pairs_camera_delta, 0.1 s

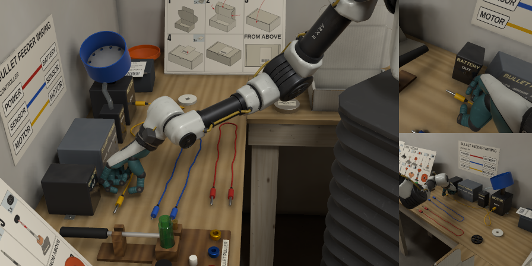R -183 149 1265, 0 98 22, -99 -3 12, 13, tips 17 27 106, 17 67 108, 6 44 74, -10 40 66, -21 39 59. Base. Camera 809, -4 -85 -53

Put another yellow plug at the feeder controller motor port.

position x=-5 y=+13 z=-3 rotation rx=+0.1 ry=+1.5 rz=+1.0 grip=+1 thumb thumb_x=+0 thumb_y=+0 thumb_z=-1 index index_x=+0 index_y=+0 index_z=+0 middle middle_x=+0 middle_y=+0 middle_z=+0 ring ring_x=+0 ring_y=+0 ring_z=+0 little little_x=+0 little_y=+0 little_z=+0 | base forward=+0 left=+0 turn_left=+0.0
